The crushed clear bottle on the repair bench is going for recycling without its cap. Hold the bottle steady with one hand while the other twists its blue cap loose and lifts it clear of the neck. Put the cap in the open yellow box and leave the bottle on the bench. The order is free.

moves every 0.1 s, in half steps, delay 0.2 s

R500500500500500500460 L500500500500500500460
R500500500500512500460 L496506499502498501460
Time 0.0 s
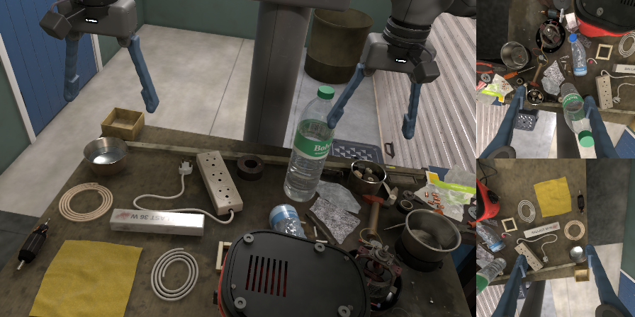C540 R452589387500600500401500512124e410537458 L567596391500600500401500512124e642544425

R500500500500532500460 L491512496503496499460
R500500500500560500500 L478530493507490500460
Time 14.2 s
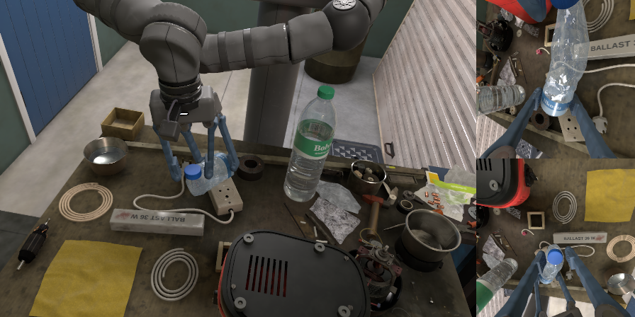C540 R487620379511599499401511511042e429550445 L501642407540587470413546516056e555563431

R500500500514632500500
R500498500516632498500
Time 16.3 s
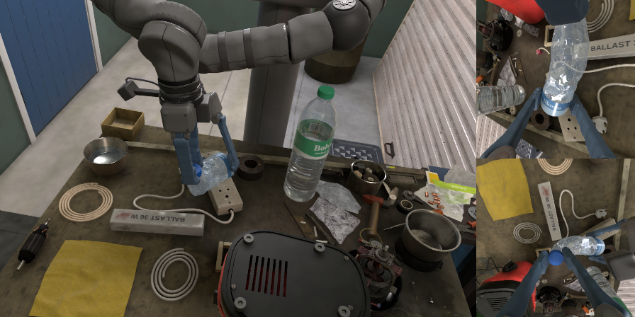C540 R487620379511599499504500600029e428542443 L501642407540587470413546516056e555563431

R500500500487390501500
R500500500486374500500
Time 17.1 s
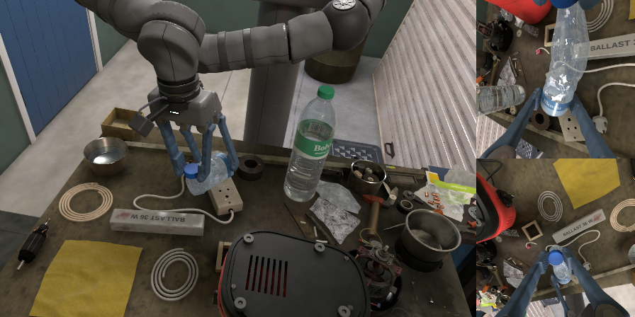C540 R487619379512599499401512507029e428550445 L501642407540586470413546516056e555563431

R499502502486366500500
R499500502486366500500
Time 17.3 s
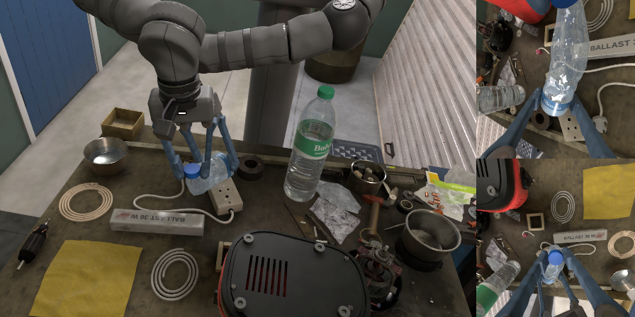C540 R487619379512599499406511467029e429553445 L501642407540587470413546516056e555563431

R500500500484366502500
R500500500484366502500
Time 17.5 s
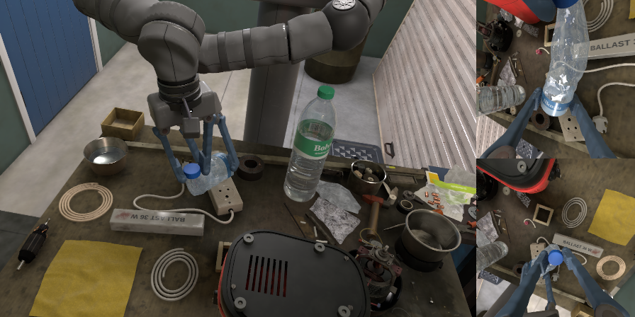C540 R487619379512599500421509440029e429556446 L501642407541586470413547516056e555563431

R500500500484366502500
R500500500486368500500
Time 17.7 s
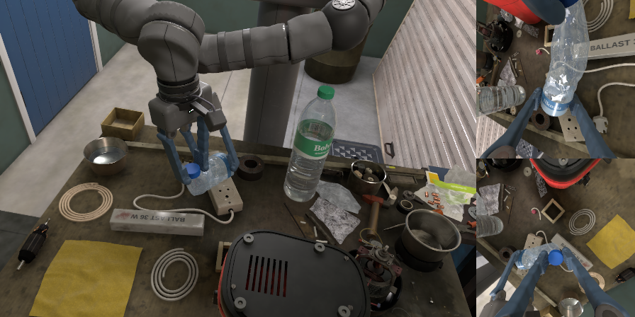C540 R487619379511599500452505413029e430558446 L501642407541586470413547516056e555563431

R498500499486368500500
R498500499484366499500
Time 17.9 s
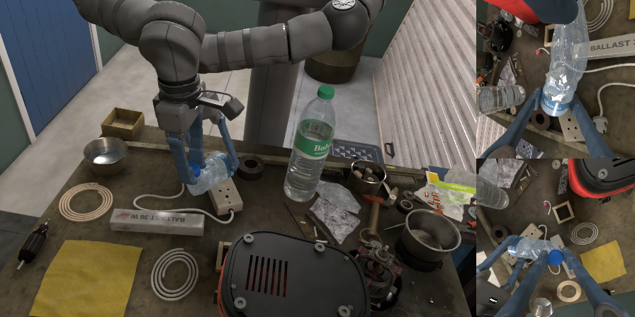C540 R487619379511599500490501400029e431560446 L501642407541586470413547516056e555563431

R498500499483366501500
R498500499483366501500
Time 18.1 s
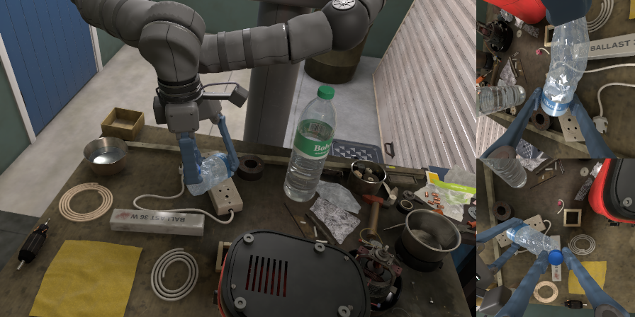C540 R487619379512599500531497405029e432562446 L501642407541586470413547516056e555563431

R498500499484368502500
R498500499486368500500
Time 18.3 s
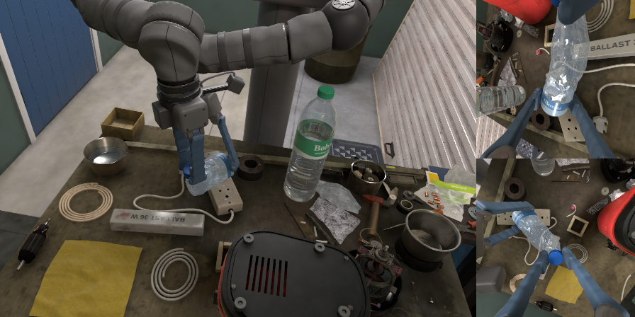C540 R487619379511599500574491433029e432564447 L501642407541586470413547516056e555563431

R498500499486366500500e514528504
R498498499484366499500
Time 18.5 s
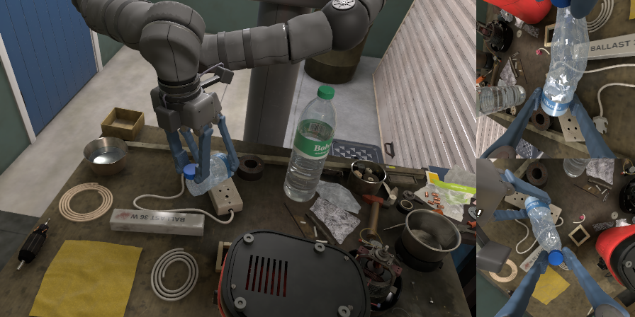C540 R487619379511599500590490458029e433565447 L501642407541586470413547516056e555563431

R500498500483366501500
R500498500483368501500
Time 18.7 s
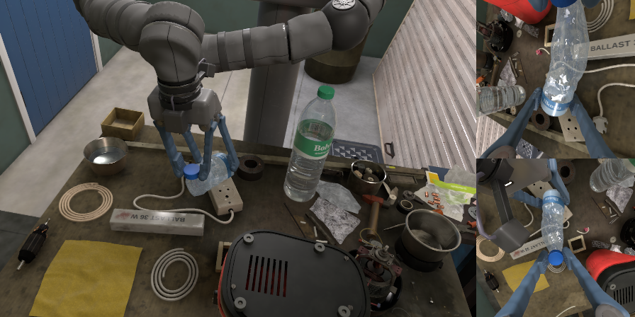C540 R487619379511599500599489498029e434568448 L501642407541586470413546516056e555563431

R500500500486370500500
R500500500488390499500
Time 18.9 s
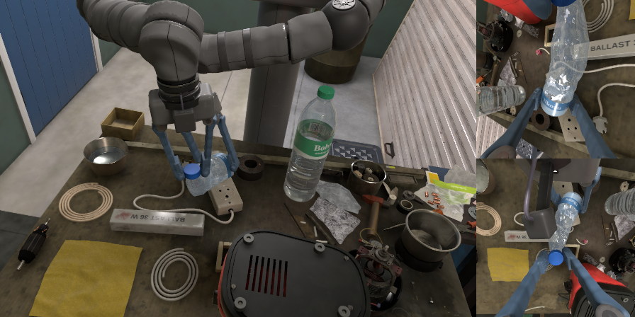C540 R487619379511599500592490539029e435570448 L501642407540587470413546516056e555563431

R500500500490414501500
R500494500493450500500
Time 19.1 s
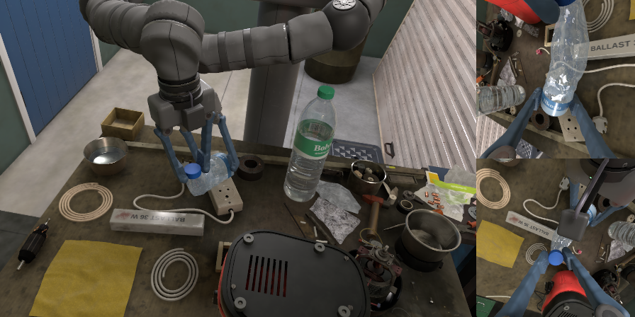C540 R487619379511599500572492569029e436572448 L501642407540587470413546516056e555563431

R498488499497476501500
R498488499
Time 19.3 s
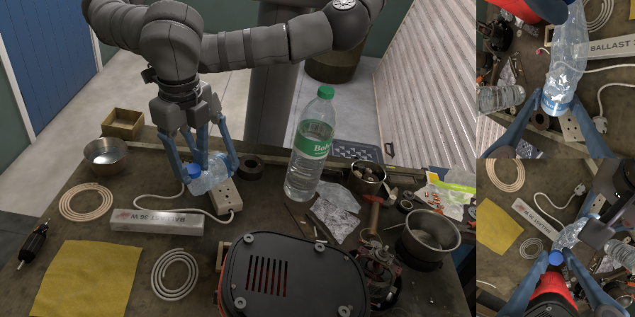C540 R487619379511599499557494582029e437572448 L501642407540587470413546516056e555563431

hold
R500498500
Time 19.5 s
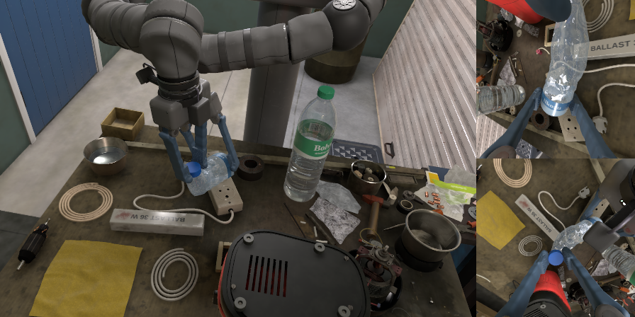C540 R487618379511599500554494584029e437572448 L501642407540587470413546516056e555563431

hold
hold
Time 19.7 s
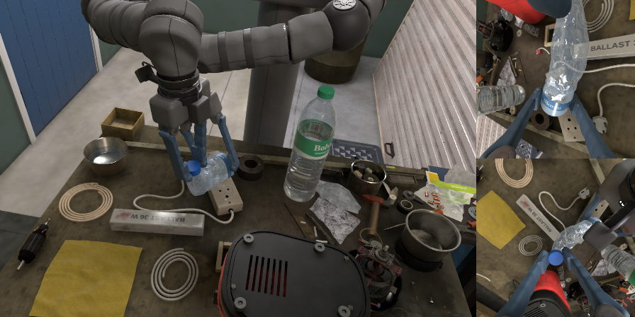C540 R487617379511599500554494584029e437571448 L501642407540587470413546516056e555563431

R499490502 L504498501502498501500
R493480503 L510498499504494505500
R479472510 L519496496508486510500
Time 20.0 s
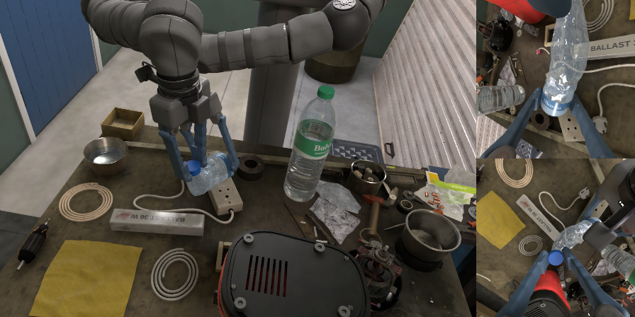C540 R487616379511599500554494584029e437571448 L501642407540587471412546515056e555563430

R461472520503502499500 L528494494510478514500
R435484536503504499500e445494533 L535490494515472517500
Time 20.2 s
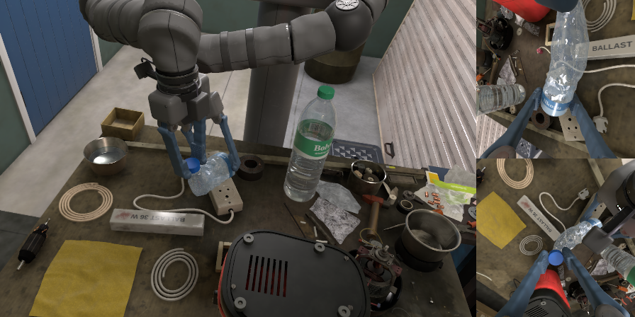C540 R485614380511599499554494584029e435570448 L503642407538589475410542512056e558563429

R420498552504506498500e431504553 L541488496517466521500
R415516571504508501500 L544488495519464522500
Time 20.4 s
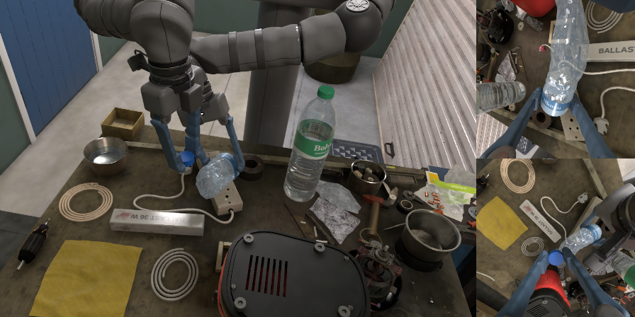C540 R481612382511599500555494583029e430569450 L505641406536591480408538508056e563562426

R419528583504508501500 L544488495519464522500
R427536596503508502500 L545486494519464522500
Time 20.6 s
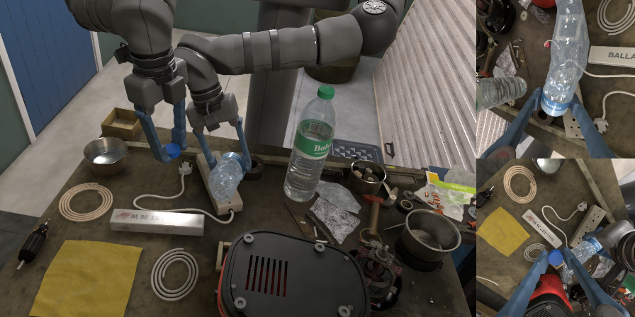C540 R473613388512599500557493582029e424570457 L509640406531594489405531499056e570562423

R433540602503510502500 L546486492519464522500
R436542607503510502500 L545490489519466522500
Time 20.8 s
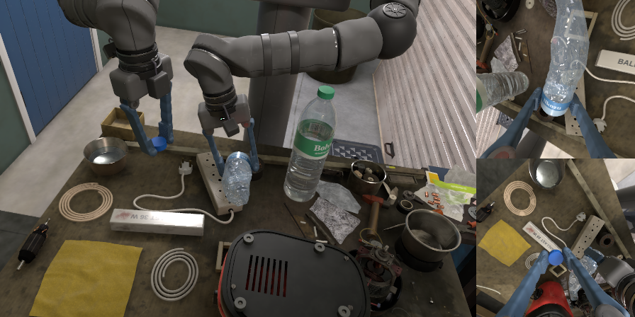C540 R465617398511599501560493580029e416571465 L514639405524597500404524488056e578562421

R438542608503510502500 L546496485517470521500
R438542608502510504500 L552508469517476521500e586526504
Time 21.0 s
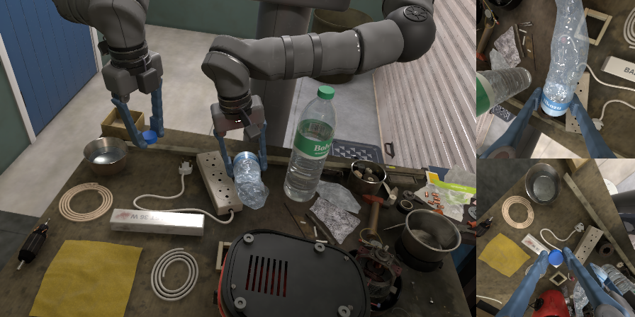C540 R461620405510599501562493578029e410572474 L517638405518598506404519481056e586562419

R440542609502512504500 L557522454516482523500
R443542608502512504500 L564540437514488522500
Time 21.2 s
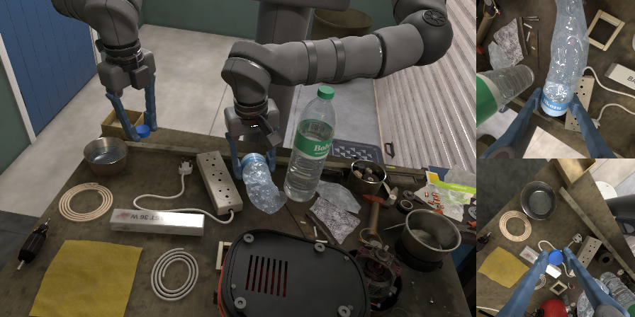C540 R455624415509600501564493576029e404572484 L521638403511599512404514474056e593563419

R444544609502514504500e452472612 L563552427513496520500
R446544611501514506500 L558558428511500517500
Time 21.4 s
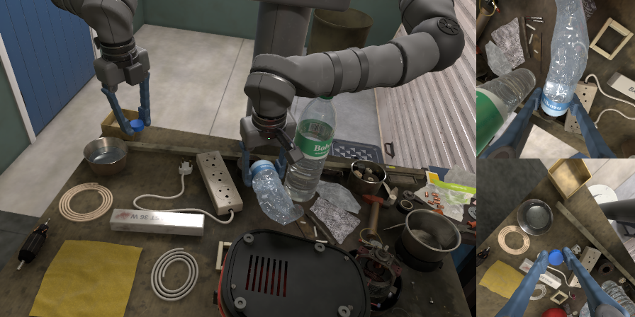C540 R450628425508600500567494574029e399570494 L527641397504598518405509471056e600567420

R448544612503514507500 L547560440507502514500
R449544610502514508500 L531556461
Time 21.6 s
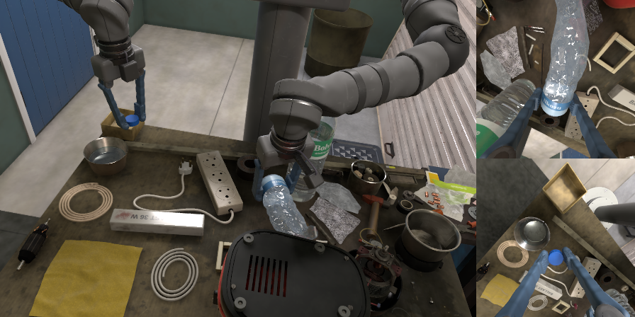C540 R445632435507600500571495571029e395567504 L532646390498598522404505471056e602570422

R451544609503516507500 L517550478499500504500
R454542602501514506500 L507536490499500502500
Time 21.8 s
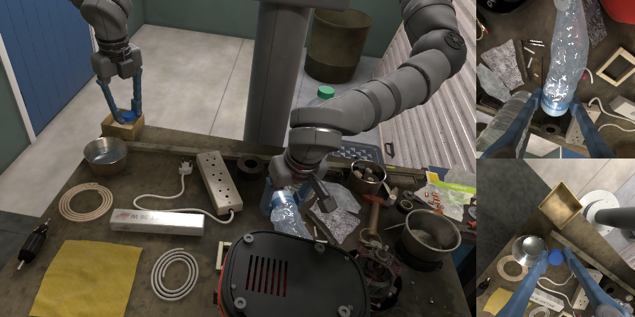C540 R440637447504600501575497566029e392561513 L536652386494597524404502471056e602573423

R459536591501512506500 L502526497
R469526568502510504500
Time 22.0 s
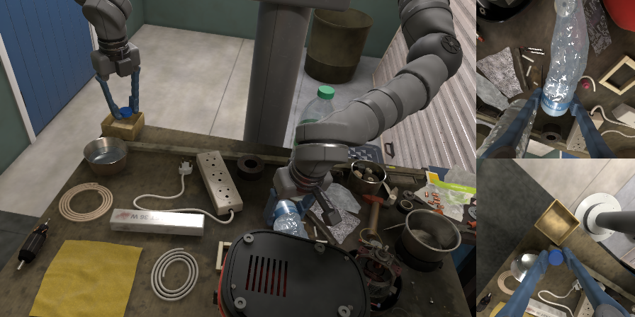C540 R436640456502600501578498563029e389552520 L536656385494597524404501471056e602575424

R480516544
R489508524
